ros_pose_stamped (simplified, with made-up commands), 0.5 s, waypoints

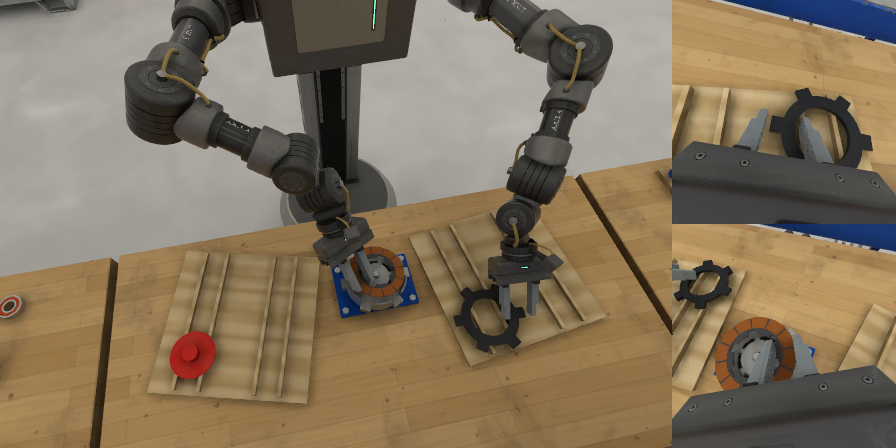R 680 -69 107, 65 27 -71, 50 -86 13, 26. L 789 251 39, 74 -5 -67, -7 -100 0, 45. Base. Camera 939 -155 833, -48 7 -87, 19 98 -2
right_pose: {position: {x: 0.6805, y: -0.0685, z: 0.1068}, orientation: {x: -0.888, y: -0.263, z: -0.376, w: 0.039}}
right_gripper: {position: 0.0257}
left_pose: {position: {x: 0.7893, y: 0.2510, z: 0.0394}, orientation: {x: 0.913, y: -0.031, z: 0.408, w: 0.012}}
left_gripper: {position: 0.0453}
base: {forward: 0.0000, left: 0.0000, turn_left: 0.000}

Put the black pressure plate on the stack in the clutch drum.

right_pose: {position: {x: 0.6805, y: -0.0685, z: 0.0868}, orientation: {x: -0.888, y: -0.262, z: -0.377, w: 0.041}}
right_gripper: {position: 0.0002}
left_pose: {position: {x: 0.7901, y: 0.2549, z: 0.0374}, orientation: {x: 0.914, y: -0.032, z: 0.404, w: 0.012}}
left_gripper: {position: 0.0383}
base: {forward: 0.0001, left: 0.0000, turn_left: 0.000}
